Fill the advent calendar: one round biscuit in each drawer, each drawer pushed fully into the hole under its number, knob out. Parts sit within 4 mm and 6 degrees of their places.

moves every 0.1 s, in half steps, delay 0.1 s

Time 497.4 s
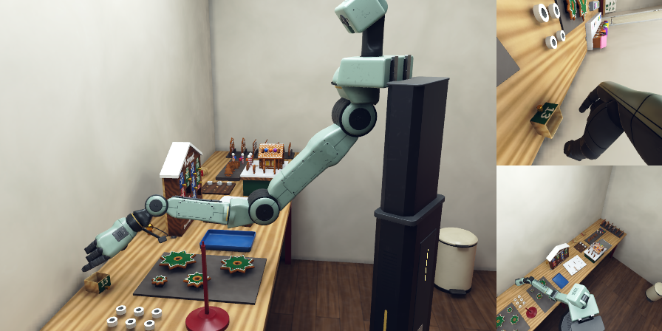C516 R375666561429564528463500407046t519511649i519601650m508552589r486549580e509630581

R502516499
R502506499500498500500
hold
hold
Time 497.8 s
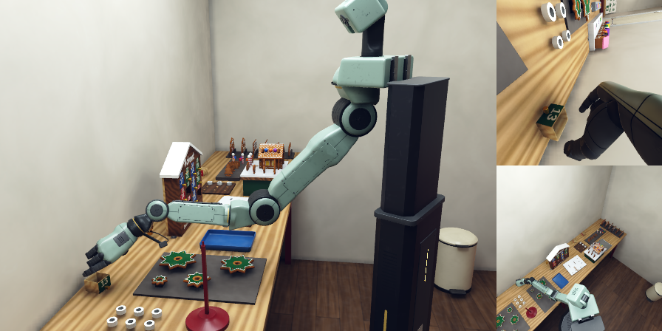C516 R375669561428564528464500407046t519511649i519601650m508552589r486549580e510630581

R500506502
R499514504500502500500
R497526505
R499536504498502500500
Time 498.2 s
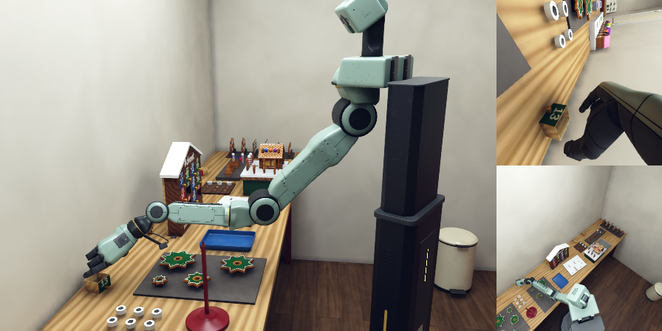C516 R375672561429564528463500407046t519511649i519601650m508552589r486549580e510630581

R499540504
R500538502
R500528500
R500516500
